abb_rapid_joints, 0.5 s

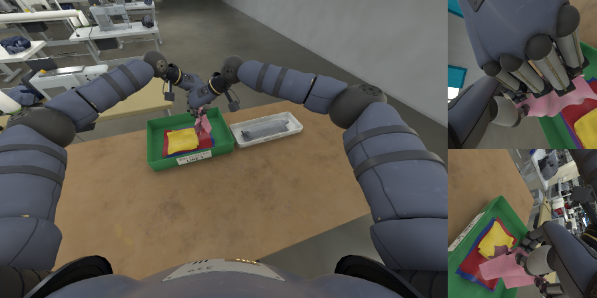R joints 90 14 -90 74 107 -50 -58, 599 93 236, 37 12 -92, -26 97 2, 0, tips 16 44 122, 21 59 125, 4 57 125, -13 54 122, -27 55 109. L joints 84 33 -79 73 91 -53 -46, 698 120 235, 39 8 -92, -26 96 -2, 0, tips 16 -44 122, 21 -58 125, 5 -60 125, -13 -55 122, -27 -58 109. Torso joints 713. Base. Head 0 52. Camera 125 0 618, 61 0 -79, 0 -100 0
T_ROB_R: MoveAbsJ [90.5,14.2,-89.6,74.3,106.6,-49.5,-58.5], vmax, fine, tool0;
T_ROB_R: g_MoveTo 0.0;
T_ROB_R: Set_thumb [16.2,43.9,122.0];
T_ROB_R: Set_index [21.4,58.7,125.2];
T_ROB_R: Set_middle [4.1,57.1,124.6];
T_ROB_R: Set_ring [-12.5,54.0,121.9];
T_ROB_R: Set_little [-27.0,55.5,108.9];
T_ROB_L: MoveAbsJ [84.2,32.8,-79.1,72.7,90.7,-52.5,-45.6], vmax, fine, tool0;
T_ROB_L: g_MoveTo 0.3;
T_ROB_L: Set_thumb [16.3,-43.7,121.6];
T_ROB_L: Set_index [21.2,-58.3,124.7];
T_ROB_L: Set_middle [4.6,-59.6,124.7];
T_ROB_L: Set_ring [-12.8,-54.7,121.7];
T_ROB_L: Set_little [-27.1,-57.7,109.5];
Set_torso [713.5];
Set_base [0.0,0.0,0.0];
Set_head [-0.1,52.1];

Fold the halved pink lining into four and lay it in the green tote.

T_ROB_R: MoveAbsJ [87.3,9.3,-90.6,68.7,104.3,-44.5,-62.6], vmax, fine, tool0;
T_ROB_R: Set_thumb [16.9,56.0,116.9];
T_ROB_R: Set_index [20.6,47.9,121.2];
T_ROB_R: Set_middle [4.5,53.6,123.3];
T_ROB_R: Set_ring [-12.1,53.1,121.4];
T_ROB_R: Set_little [-27.1,55.4,108.9];
T_ROB_L: MoveAbsJ [80.8,34.9,-78.8,71.2,88.9,-48.0,-50.4], vmax, fine, tool0;
T_ROB_L: g_MoveTo 0.0;
T_ROB_L: Set_thumb [17.1,-54.1,117.2];
T_ROB_L: Set_index [20.6,-49.4,121.6];
T_ROB_L: Set_middle [4.2,-56.3,123.1];
T_ROB_L: Set_ring [-12.8,-55.1,121.7];
T_ROB_L: Set_little [-27.1,-57.1,109.5];
Set_torso [715.2];
